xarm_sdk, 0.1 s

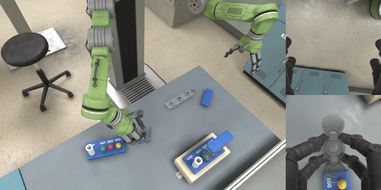R 579 -369 102, 25 43 -87, 87 -49 1, 12, tips 18 -13 146, 18 15 145, -18 15 146, -18 -14 146. L 574 239 97, 3 -2 -100, -100 -7 -3, 126, tips 18 74 147, 18 -74 147, -18 -74 147, -18 74 147. Camera 863 -557 867, -45 33 -83, 59 81 0
right.set_servo_cartesian([579.0, -368.7, 101.9, 179.6, -29.8, 60.8])
right.set_gripper_position(84)
right.move_thumb(18.0, -13.4, 145.5)
right.move_index(18.4, 15.0, 145.5)
right.move_middle(-18.4, 14.7, 145.7)
right.move_ring(-18.4, -14.3, 145.9)
left.set_servo_cartesian([573.8, 239.4, 96.8, -178.4, -1.5, -86.2])
left.set_gripper_position(850)
left.move_thumb(18.4, 74.0, 146.6)
left.move_index(18.4, -74.1, 146.5)
left.move_middle(-18.4, -74.1, 146.5)
left.move_ring(-18.4, 74.1, 146.5)

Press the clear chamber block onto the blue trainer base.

right.set_servo_cartesian([566.2, -398.8, 137.0, 179.9, -29.8, 62.7])
right.set_gripper_position(0)
right.move_thumb(18.0, -8.2, 143.4)
right.move_index(18.4, 6.5, 142.1)
right.move_middle(-18.4, 6.1, 142.3)
right.move_ring(-18.4, -5.2, 142.4)
left.set_servo_cartesian([573.5, 239.3, 96.9, -178.4, -1.5, -86.3])
